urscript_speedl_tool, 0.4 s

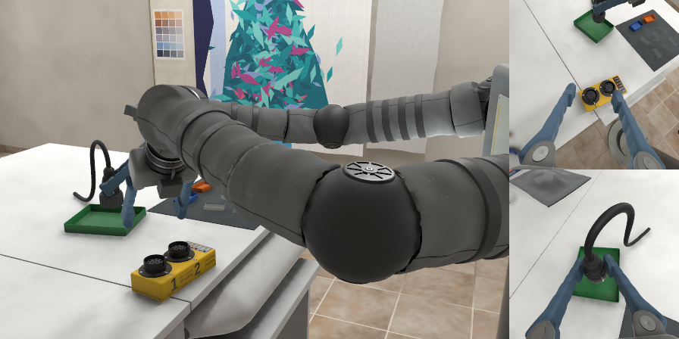R -340 386 1127, -75 66 -6, -9 0 100, 39. L -173 328 805, -27 78 57, 91 0 42, 75. Camera 487, 0 30 95, 100 1 0

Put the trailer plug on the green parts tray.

speedl(in_tool([-0.038, 0.000, 0.034, 0.00, 0.00, 0.00]), a=5) # right
rq_move(255) # right
speedl(in_tool([0.000, 0.000, 0.000, 0.00, 0.00, 0.00]), a=5) # left
rq_move(101) # left
